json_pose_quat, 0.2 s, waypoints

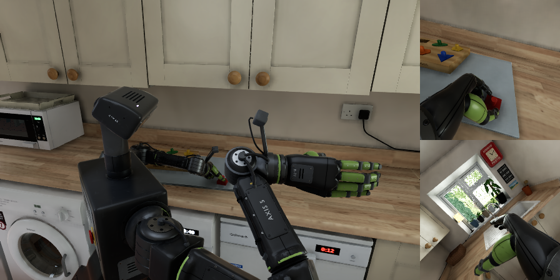R 403 -377 420, 99 1 -14, 3 -99 14, 96, tips 15 -12 123, 21 106 124, 4 106 125, -13 107 122, -28 104 102. L 534 287 46, 69 -17 -71, -24 -97 0, 20, tips 15 -22 124, 15 -72 126, 6 -44 74, -10 -40 66, -21 -39 59. Base. Camera -110 -678 665, 48 80 -35, 86 -52 0
{"right": {"position": [0.403, -0.377, 0.420], "rotation": [0.043, 0.752, 0.054, 0.656], "gripper": 0.096, "thumb": [0.015, -0.012, 0.123], "index": [0.021, 0.106, 0.124], "middle": [0.004, 0.106, 0.125], "ring": [-0.013, 0.107, 0.122], "little": [-0.028, 0.104, 0.102]}, "left": {"position": [0.534, 0.287, 0.046], "rotation": [0.047, 0.917, -0.110, 0.380], "gripper": 0.020, "thumb": [0.015, -0.022, 0.124], "index": [0.015, -0.072, 0.126], "middle": [0.006, -0.044, 0.074], "ring": [-0.010, -0.040, 0.066], "little": [-0.021, -0.039, 0.059]}, "base": [0.000, 0.000, 0.000]}

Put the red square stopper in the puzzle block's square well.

{"left": {"position": [0.535, 0.287, 0.046], "gripper": 0.019, "thumb": [0.015, -0.025, 0.124], "index": [0.015, -0.069, 0.126]}}
